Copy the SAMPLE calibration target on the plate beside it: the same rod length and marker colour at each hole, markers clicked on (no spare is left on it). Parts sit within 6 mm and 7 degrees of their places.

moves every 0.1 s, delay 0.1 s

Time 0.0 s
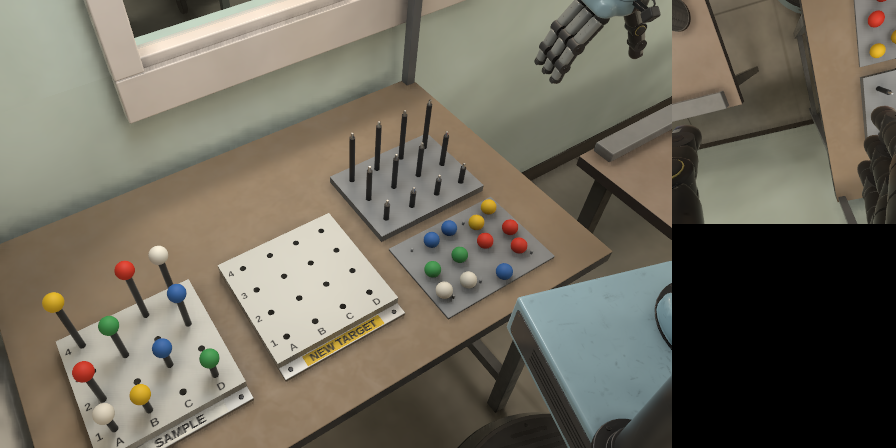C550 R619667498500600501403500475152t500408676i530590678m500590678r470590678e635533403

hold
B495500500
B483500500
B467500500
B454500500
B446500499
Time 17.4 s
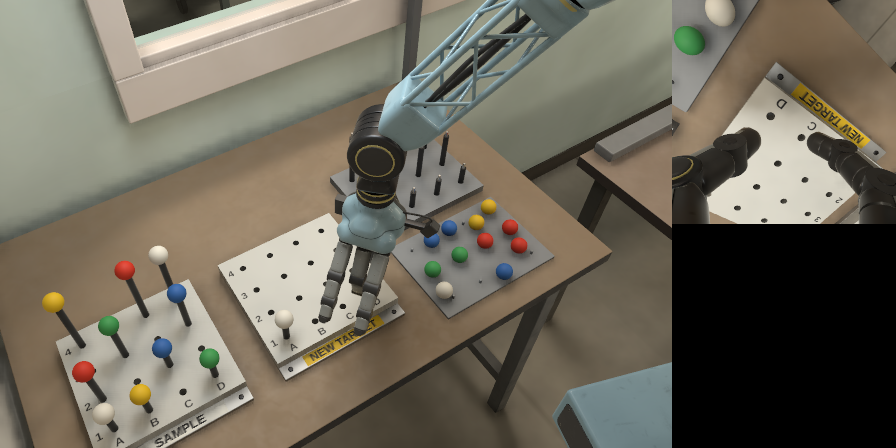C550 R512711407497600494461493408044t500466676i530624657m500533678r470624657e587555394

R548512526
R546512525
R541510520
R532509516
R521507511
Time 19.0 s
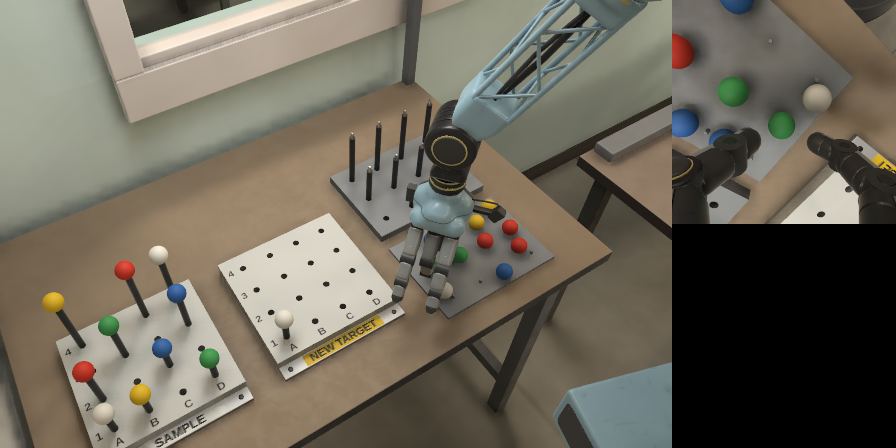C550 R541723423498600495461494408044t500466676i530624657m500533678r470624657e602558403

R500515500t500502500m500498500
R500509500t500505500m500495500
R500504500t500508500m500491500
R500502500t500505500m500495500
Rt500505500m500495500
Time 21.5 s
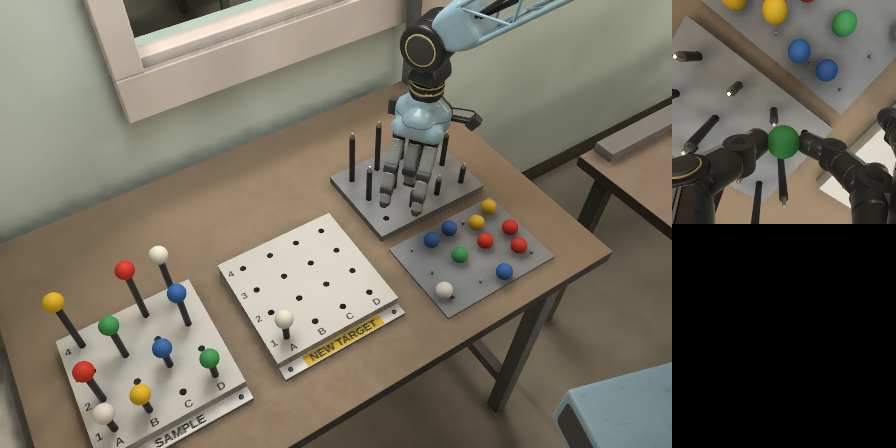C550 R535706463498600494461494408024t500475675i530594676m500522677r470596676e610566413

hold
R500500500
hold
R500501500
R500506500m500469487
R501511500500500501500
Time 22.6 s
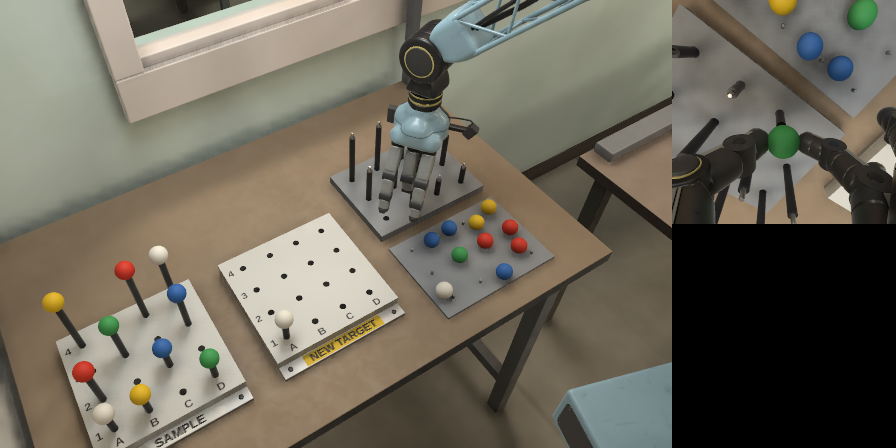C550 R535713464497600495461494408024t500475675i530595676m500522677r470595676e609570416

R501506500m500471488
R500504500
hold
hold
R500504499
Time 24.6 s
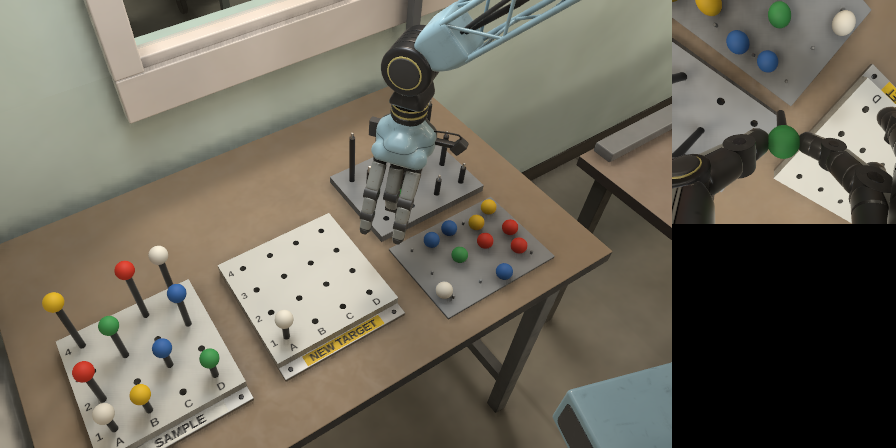C550 R524701440497600495461495408024t500475675i530595676m500522678r470595676e605558404

R477501450
R477501451
R480501456
R483501463
R489500475
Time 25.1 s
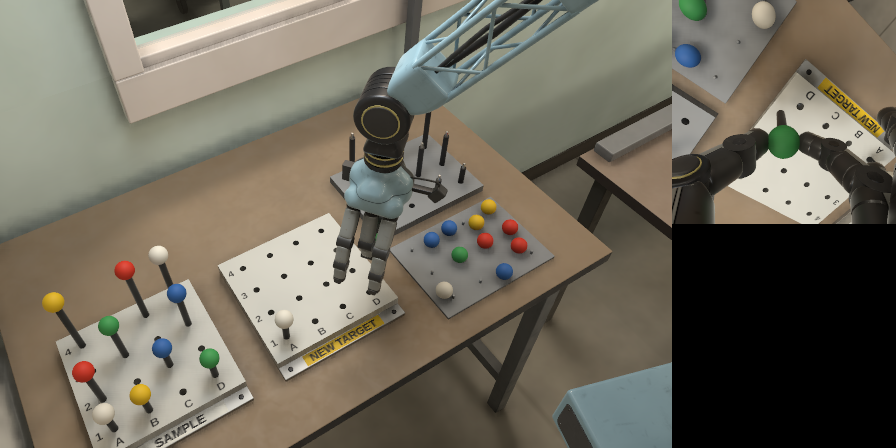C550 R512702415497600495461494408024t500475675i530595676m500522678r470595676e594553395

R494500484
R497500493
hold
hold
hold
R501508501
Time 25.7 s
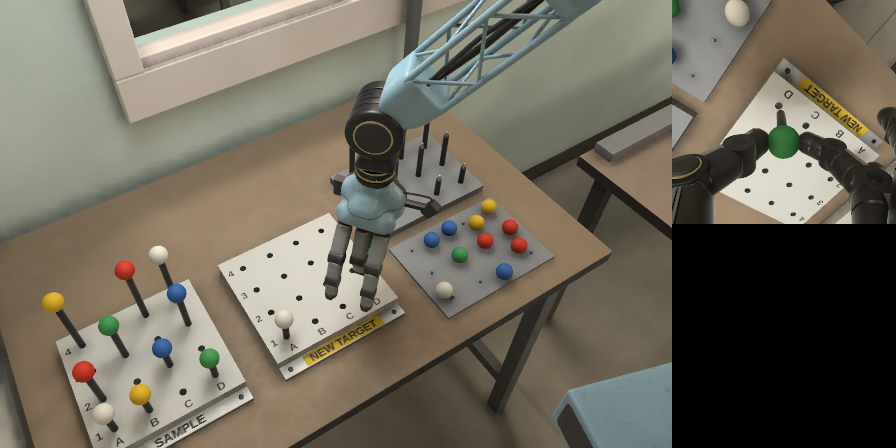C550 R510702409497600495461494408024t500475675i530595676m500522678r470595676e591552392

R501515500
R501517500
R502514500501501500500
R502511500
R501508500
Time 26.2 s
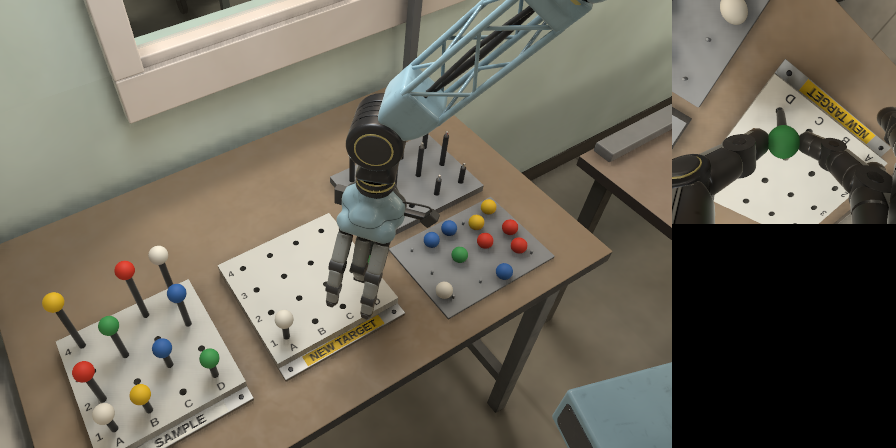C550 R510709409497600495460494408024t500475675i530595676m500522678r470595676e589555394

R500507500
R500506500
R500504500
hold
hold
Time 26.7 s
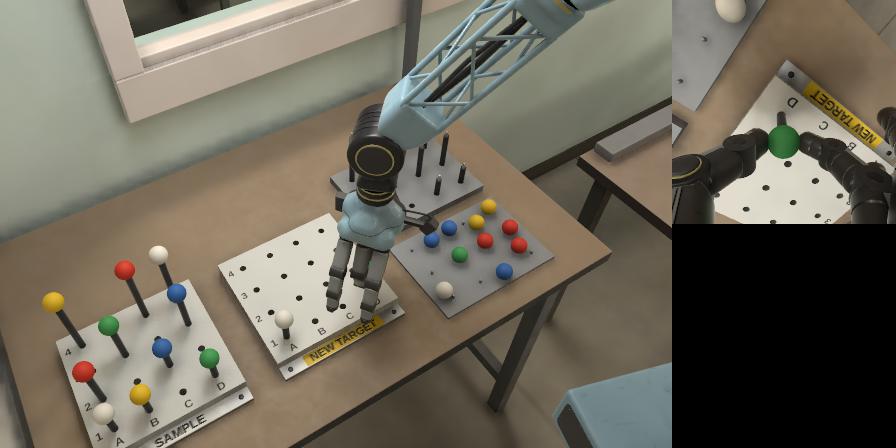C550 R510712409497600495460495409024t500475675i530595676m500522678r470595676e587557395

hold
R500504500
R500508500t500513496m500480492
R500508500t500504499m500493498
R501505500t500499500m500500501
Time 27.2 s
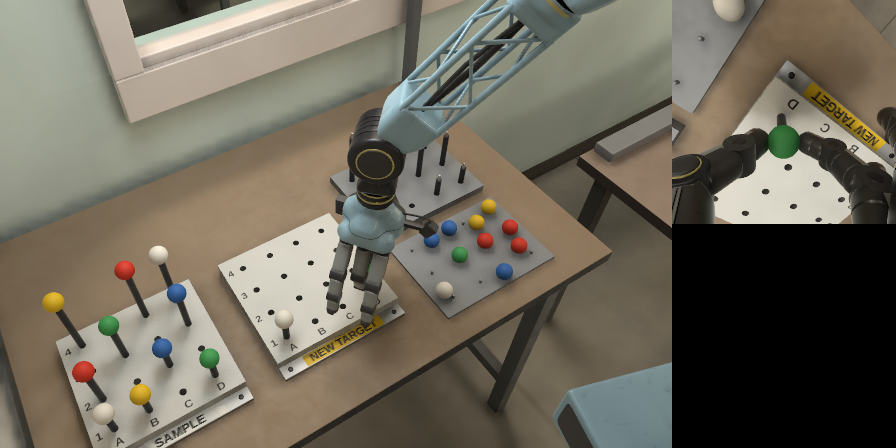C550 R510714409497600495460494409025t500474675i530595676m500523678r470595676e586558396

Rm500501500
Rt500499500
Rm500500499
Rt500497500m500502500
Rt500494500i500510495m500506500r500510495
Rt500493500i500517491m500507500r500519489
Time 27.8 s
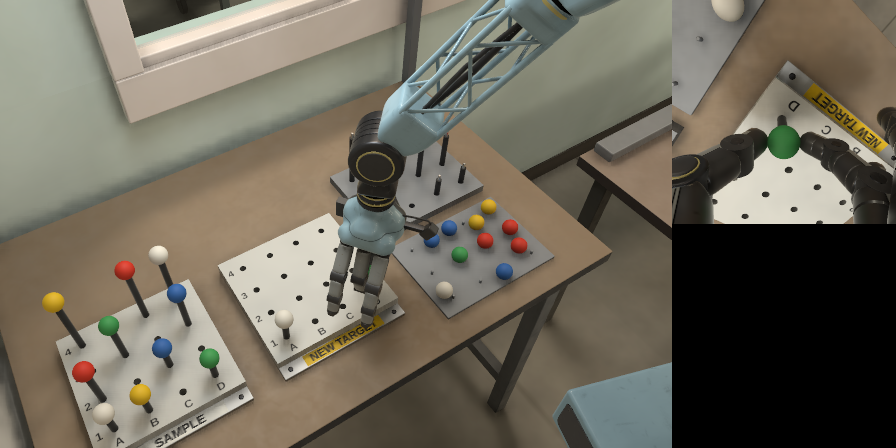C550 R510715409497600495460495409030t500472675i530595676m500525678r470595676e586558396

Rt500496500i500517490m500504500r500520488
Ri500516489r500518488
R500498500i500513490r500511492
R500491500i500510493r500507494
R502483502500499500500i500506495
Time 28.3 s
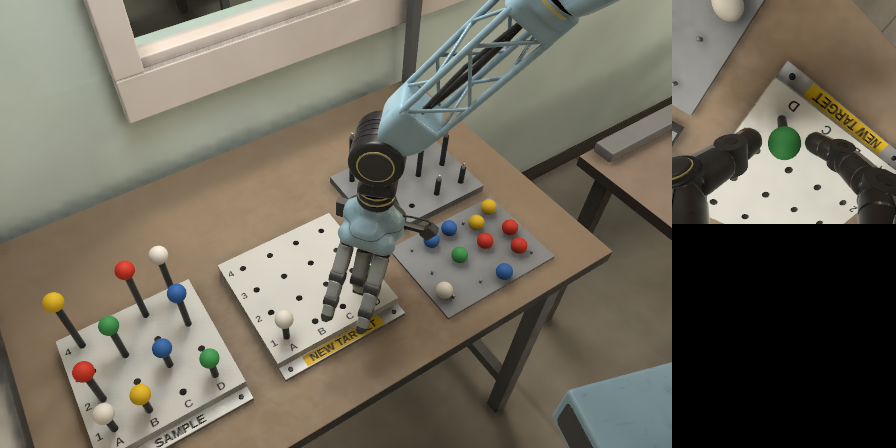C550 R510715409497600495460495409041t500466675i530618662m500531678r470621660e586558396

R509474508500498500500i500503498r500504496
R518472516500498500500t500499500m500502500
R529480527499497500500i500504496
R537493533499496500500i500503497
R540504537499496500500
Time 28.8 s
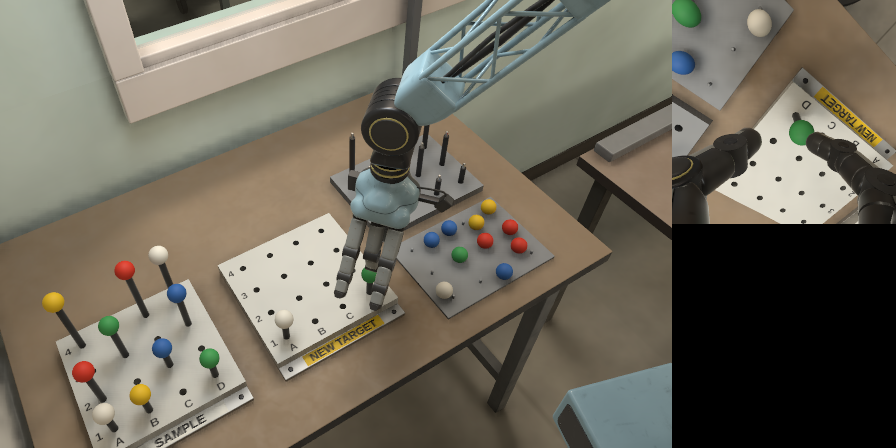C550 R517704415497600496463495407043t500466675i530623659m500532678r470621661e596552394

R539508536500495500500i500503497
R539512536500495500500
R538515535500496499500
R538518534500496499500i500504496
R535519532500496500500
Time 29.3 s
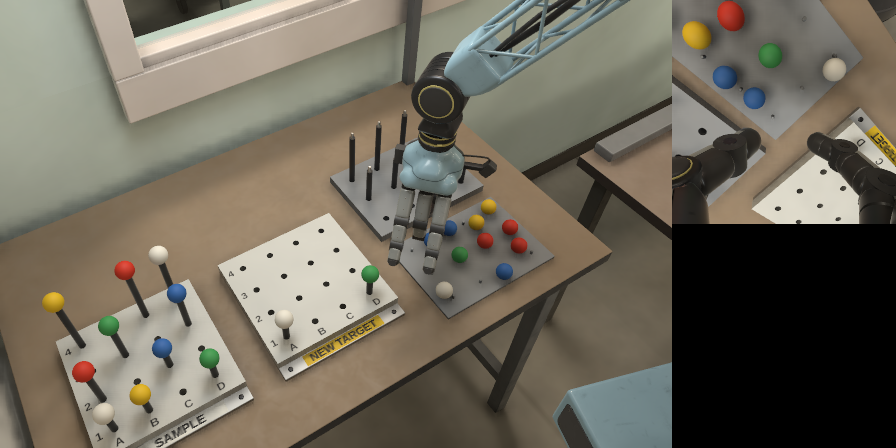C550 R538708435498600494471494404044t500466675i530622659m500533678r470621661e611556403

R529519527500497500500
R522517521500498500500
R514513512
R509509507501499500500
hold
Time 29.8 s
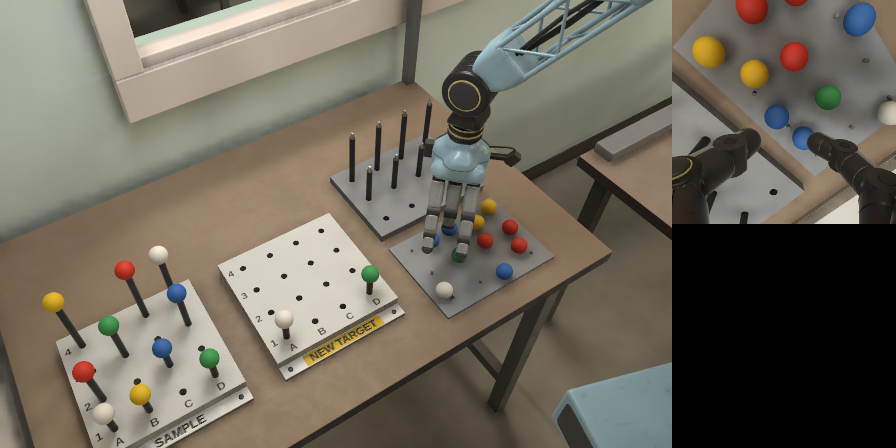C550 R551717447498600493476493403044t500466675i530622659m500533678r470621661e619563411

hold
hold
hold
R499506500
R499512500
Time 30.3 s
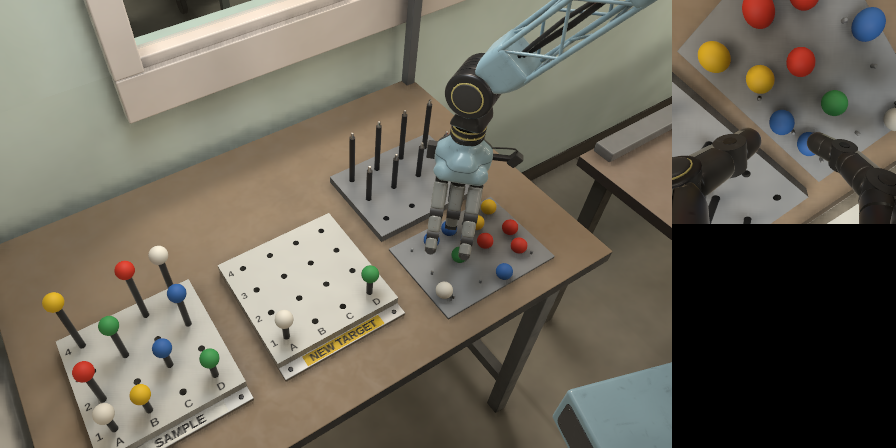C550 R552718448498600494477494403044t500466675i530622659m500533678r470621661e619563411

R499520500499500499500
R499523499
R499522499
R500515500t500501500i500503498m500499500r500504496
R501509500t500504500m500495500
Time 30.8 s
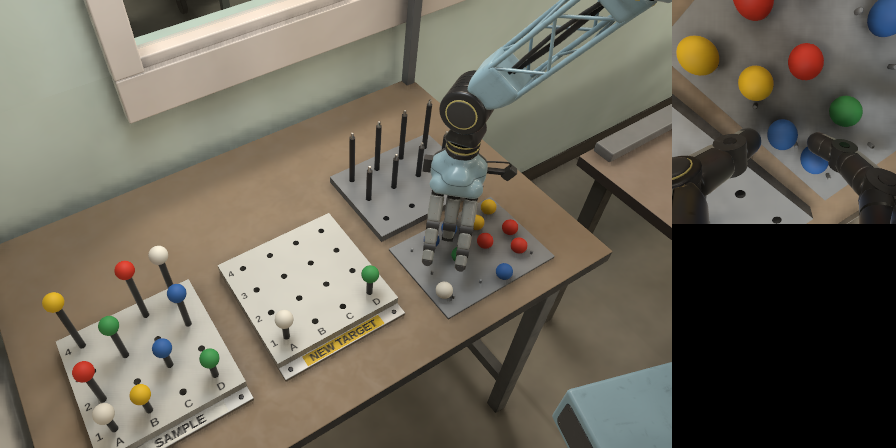C550 R552728448499600493477493403044t500466675i530622659m500533678r470621661e615569416

Rt500508500m500492500
R500501499t500503501m500498500
Rt500507499i500498502m500488497r500503497
R500501500t500518494i500493506m500472489r500500499
Rt500529488i500493506m500458479r500497502
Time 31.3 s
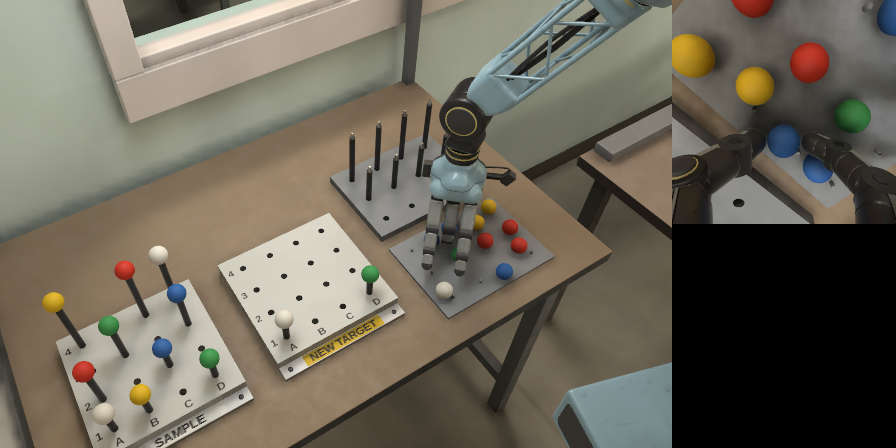C550 R552730448499600494477494403031t500471676i530624657m500526677r470620661e615570417

Rt500530487i500492506m500459478r500495504
Rt500531487i500492506m500459478r500496503
Rt500525490i500492506m500465483r500495503
Rt500520493i500492505m500472488r500493505
Rt500514496i500492505m500480493
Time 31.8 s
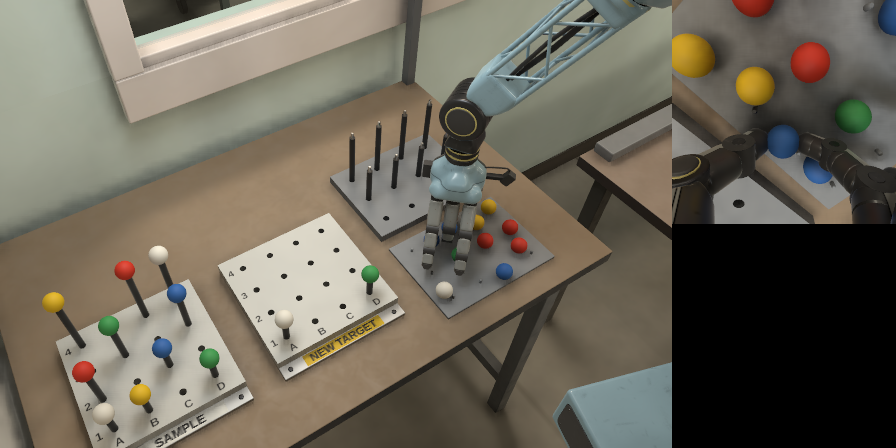C550 R552731448499600494477494403024t500474675i530612667m500522676r470608670e615571417

R500494500t500512496i500492505m500483494r500501500
R500487500500501500500t500513496i500492505m500480493r500502498
R499474504500505500500t500512496i500492504m500483494r500503498
R499465509500509500500i500496502
R498463519500514500500t500513496i500498501m500481493
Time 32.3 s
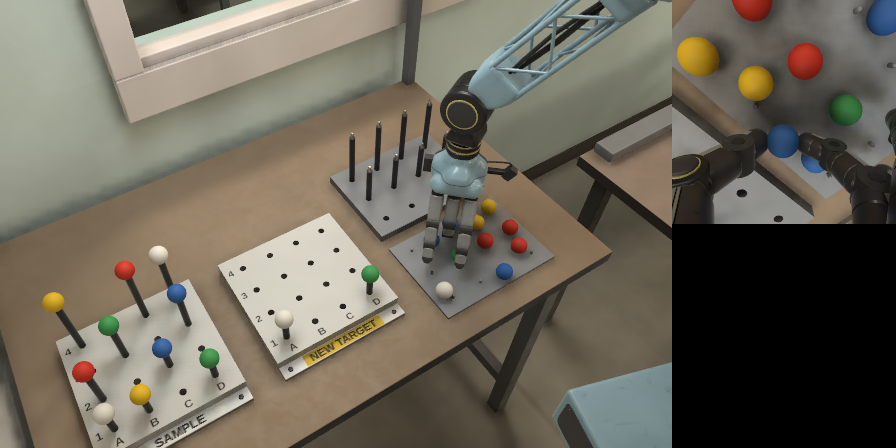C550 R552725448499600494474494404025t500474675i530600674m500522677r470603673e616567415

R497468526500516500500t500516495i500498501m500477492
R495474534500517500500t500518493m500474489
R495479536500517500500t500521492m500470487r500503498
R495485535500514500500t500522491m500468485
R496491530500511500500t500524490i500499500m500465483
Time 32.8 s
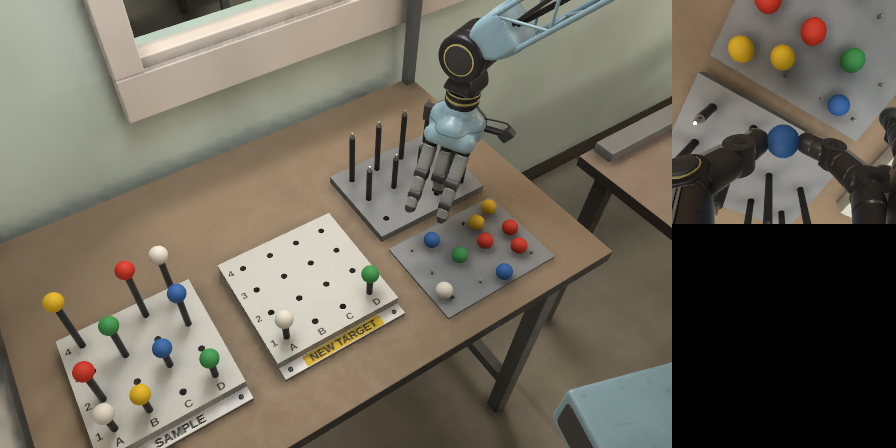C550 R550709463497600495448494415025t500474675i530596676m500522677r470605672e618563411

R497496521500507500500t500522492m500468486
R498497513500504500500t500517494i500498500m500475490
R499499506t500516494i500498501m500476490r500502498
Rt500510497i500497501m500484495r500501499
R501500500501500500500t500509497i500499501m500486495r500503498
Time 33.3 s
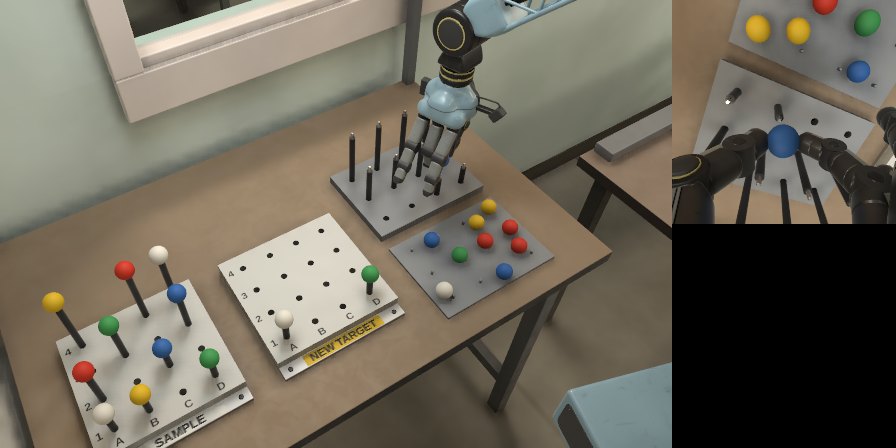C550 R548706473496600494438493422025t500474675i530594676m500522677r470604673e617566414

hold
Ri500501500
R500501500
R500505500
R501509500
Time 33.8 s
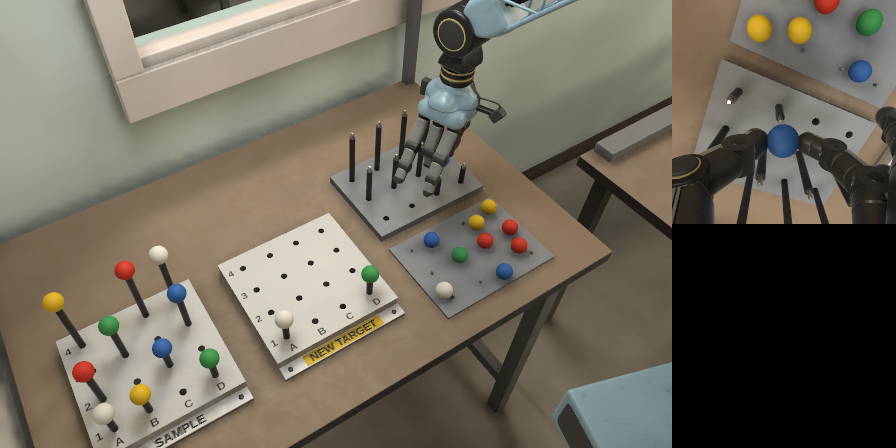C550 R549706473496600495438494422026t500473675i530594677m500523677r470604673e617566413

R501513500
R501515500
R500512499
R499509499
R500507500
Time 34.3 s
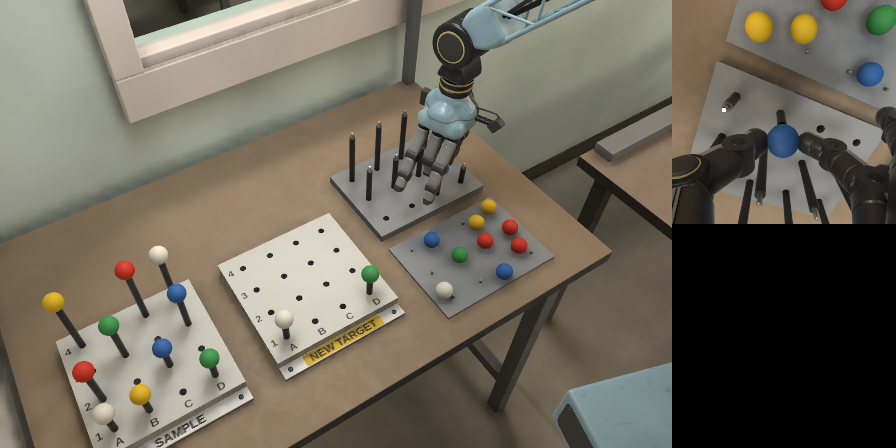C550 R549713473496600495438494422026t500473675i530594677m500523677r470604673e616569416

R500507500
hold
hold
hold
hold
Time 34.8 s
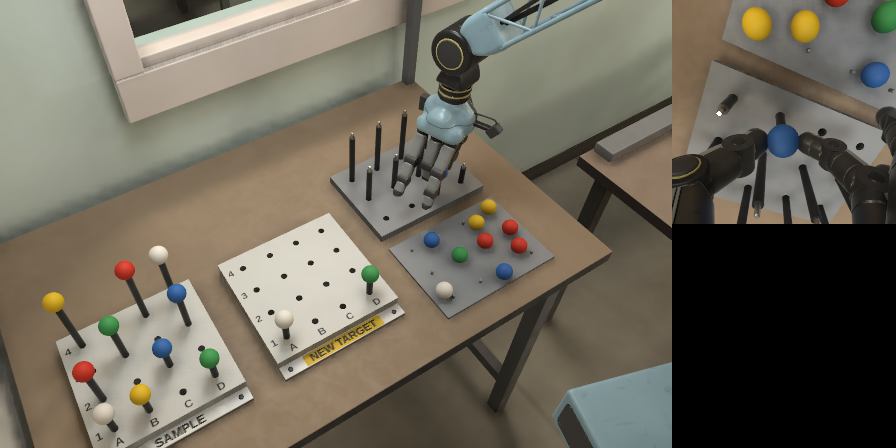C550 R549715473496600495438494422026t500473675i530594677m500523677r470604673e615570417

R500504500
R500507500
R500507500
R501505500
Rt500513496i500501499m500481493r500504497
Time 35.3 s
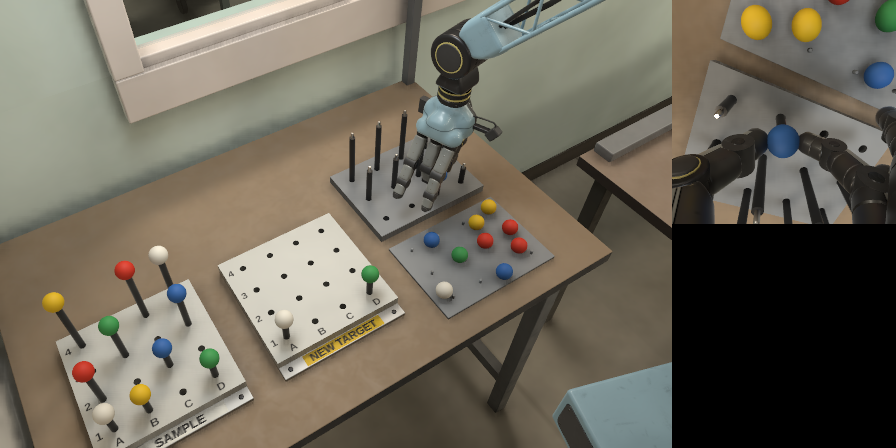C550 R549717473496600495438494422026t500474675i530594677m500523677r470604673e615571417

R500503500t500515495m500476491
R500496500t500519493m500471487
R499486499t500522492m500467485
R496471496500503500500t500521492m500469486r500505497
R490461490500506500500t500515495i500496502m500477491r500503498
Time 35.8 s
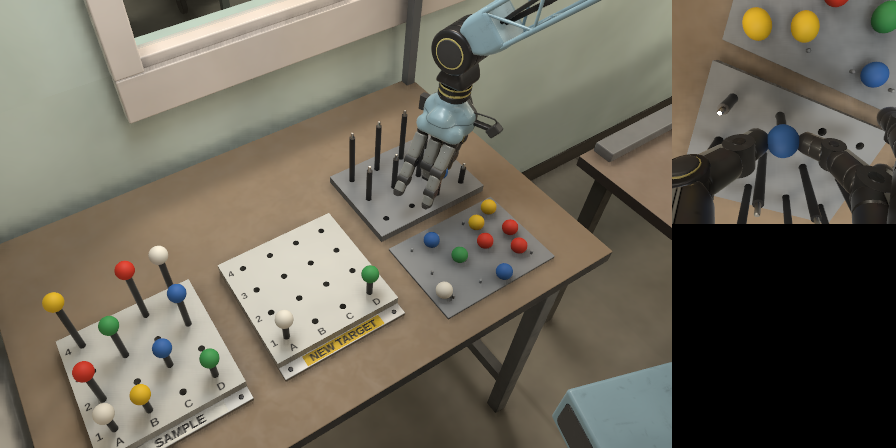C550 R549713473496600495438494422024t500474675i530595676m500522677r470602674e615570417

R478467478500510500500t500510497m500484495
R467479467499514499500t500512496i500498501m500481493r500502499
R461489461499517499500t500515495i500501499m500477491r500499500
R460493461500518499500t500517494i500502499m500473489r500499500
R462497462500519500500t500520493i500502499m500470487
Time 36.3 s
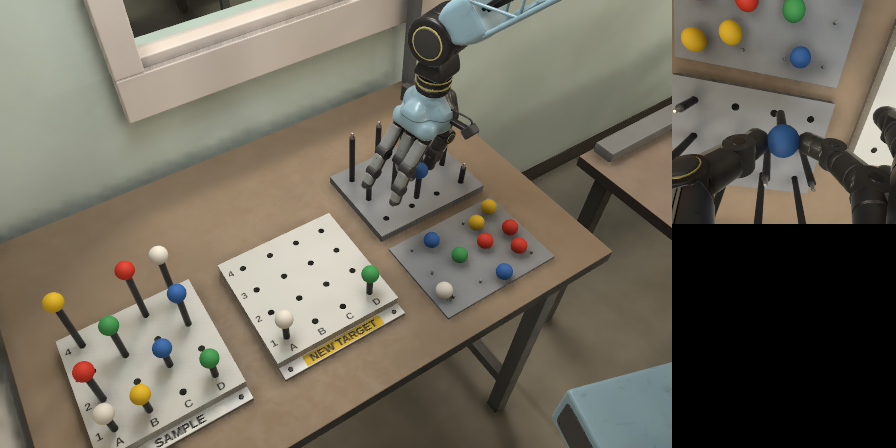C550 R534701458496600496421494439025t500474675i530592677m500522677r470604672e608559405

R462499461500519500500t500522492i500502499m500468485r500497502
R462500462500519500500t500522491m500467484r500495502
R462500462500519500500t500521492m500468485r500496502
R462502462500519500500m500469485
R462502462500519500500t500520492m500469486r500497501
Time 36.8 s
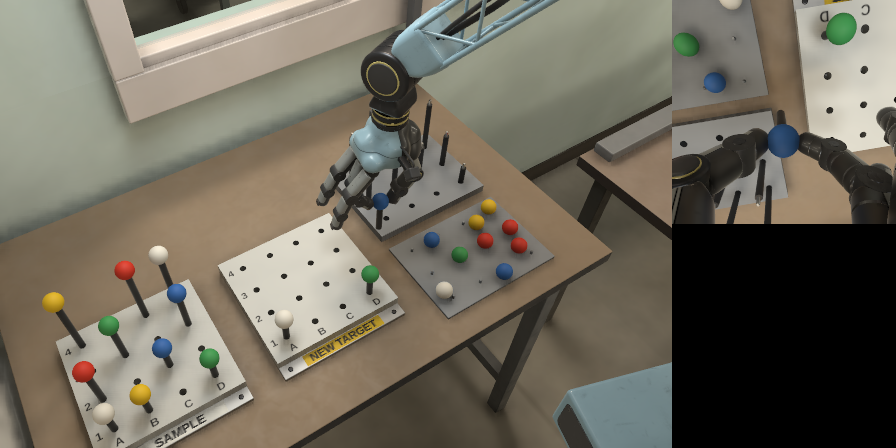C550 R514701438495600498405494470024t500474675i530594676m500522677r470600674e591554394

R461502461500518500500
R462502462500517500500
R466503466500514500500m500470486r500497501
R472502471500511500500t500520493r500498501
R481501480500507500500
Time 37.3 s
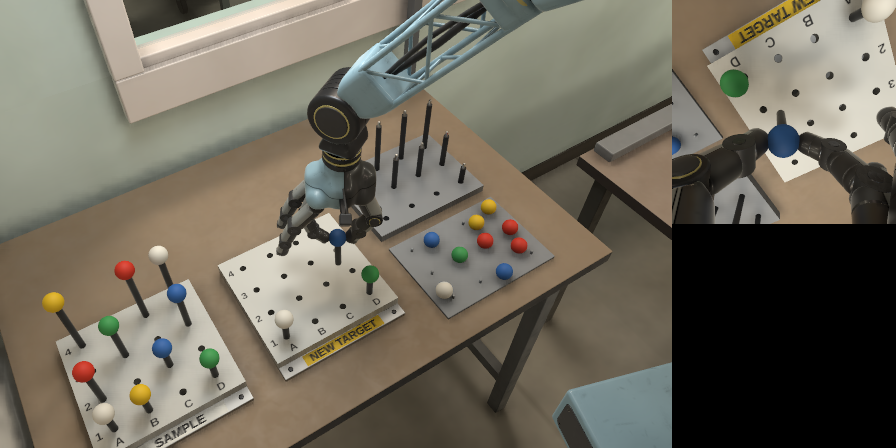C550 R494702419494600500400494500024t500474675i530594676m500522677r470595676e575554383

R488500488500504500500
R495500495t500517494m500473489r500499500
Rt500512496i500498501m500482493r500498501
R500499500500500501500t500508498m500488496r500498501
Ri500499501r500499500
